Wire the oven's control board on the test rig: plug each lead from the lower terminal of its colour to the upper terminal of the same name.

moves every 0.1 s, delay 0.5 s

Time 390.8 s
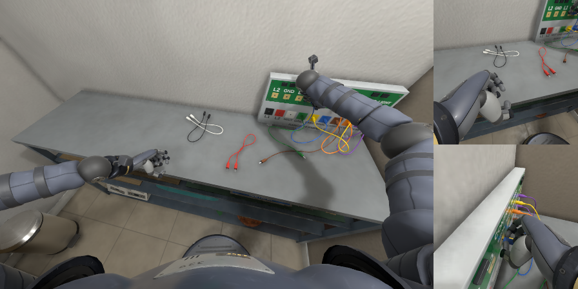C552 R613604394512583555598500478001t516537606i518560609m506545563r490543556l478542551e610563298 L452626318557582492485500401013t517473607i517433607m507456574r490460566l478461560e364558250 E498552

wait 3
R498499501t503517490i504482488
Rt501506497i501493497
Rt500499500i500501500
Rt500498500i500502500
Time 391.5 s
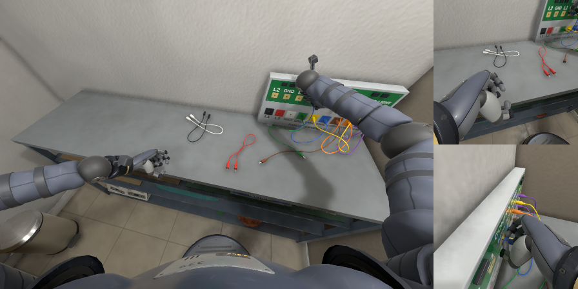C552 R613604394512583555598500478001t517537606i518560609m506545563r490543556l478542551e610563298 L452626318557582492485500401013t517473607i517433607m507456574r490460566l478461560e364558250 E498552

Rt500496500i500504500
Rt500495501i500504500
R500501500t500495500i500504499m500499505r500498503l501498503
Ri499502499m500500506r500499503l501497504
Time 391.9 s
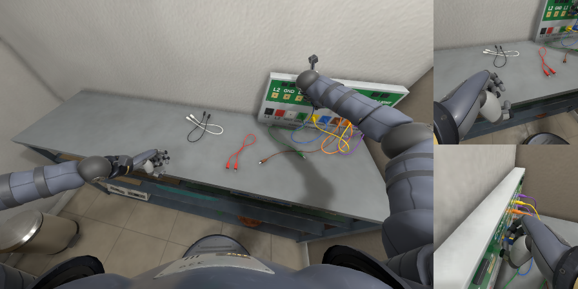C552 R612604393512583555598500478001t517536606i518560609m506545563r490543556l478542551e610563298 L452626318557582492485500401013t517473607i517433607m507456574r490460566l478461560e364558250 E498552

Ri500500499m500500506r500498506l500499504
Ri500499500m500500505r500500504l500499503
Rm500499505r500500502
Rm500499504r500500502l501500502
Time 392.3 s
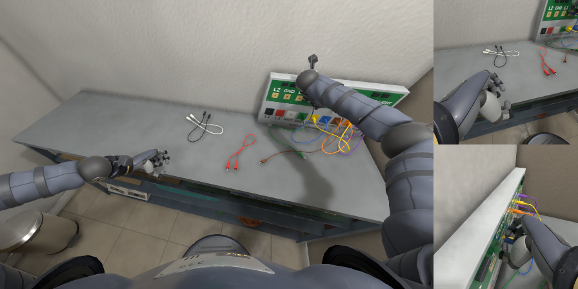C552 R612603394512583555598500478008t517532607i518564609m506545563r490543556l478542551e610563298 L453626318557582492485500401013t517473607i517433607m507456574r490460566l478461560e364558250 E498552

Rm500500502r500500502l501500502
R500500499m500500502
R500501495r500500502l500500502
R499503491501501500500
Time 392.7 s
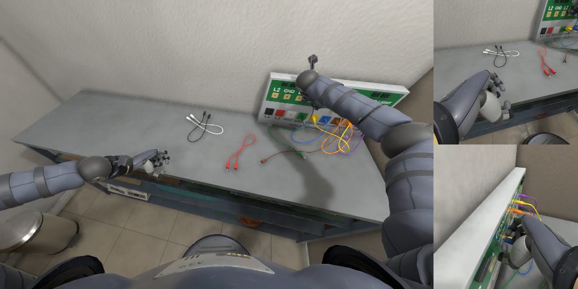C552 R612604394512583555598500478010t517530606i518565608m506544571r490541562l478540556e610563298 L453626318557582492485500401013t517473607i517433607m507456574r490460566l478461560e364558250 E498552

R499504488
R499503488r500499501l501500501
R498503489
R498503489
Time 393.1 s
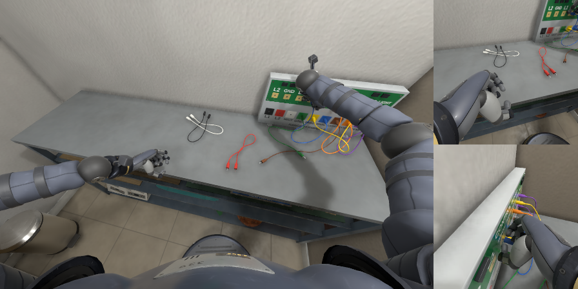C552 R612603393512583555598500478009t517530606i518565608m506544574r490541564l479539558e610563298 L453626318557582492485500401013t517473607i517433607m507456574r490460566l478461560e364558250 E498552

R499502493
R500501498501500500500
R500500500m500500499
Rt500505500i500495500
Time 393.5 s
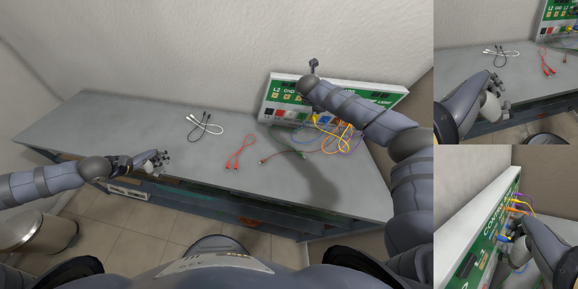C552 R611605389512582556597500478009t517530606i518565608m506544575r490541566l479539559e613564295 L453626318557582491485500401013t517473607i517433607m507456574r490460566l478461560e364558250 E498552

hold
Ri500495500
Ri501495500m500500501
Ri501495500
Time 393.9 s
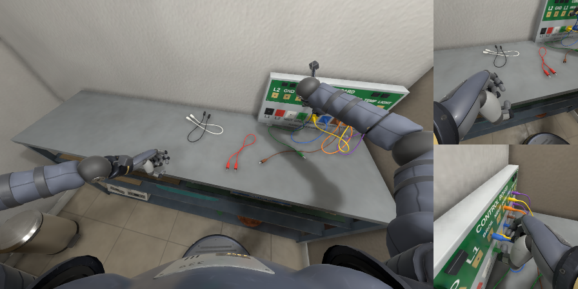C552 R611606386513582556597500477009t517530606i518565608m506544575r490540566l479539560e615565293 L453626318557582492485500401013t517473607i517433607m507456574r490460566l478461560e364558250 E498552

Rt500501500i501495500
Rt500502500i500495499
Rt500503500i500500499
Rt500503500
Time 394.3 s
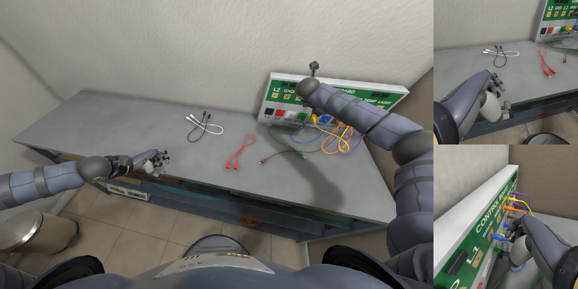C552 R611606386513582556597501477002t517534606i518560608m506544574r490540566l479539560e615565293 L453626318557582492485500401013t517473607i517433607m507456574r490460566l478461560e364558250 E498552

Rt501502498i501495498m500500499
Rt501508495i502489495m500500497r500500497l500500498
Rt501509494i502488493
R500500501t501511494i502489493m500500497r500500497l501500497
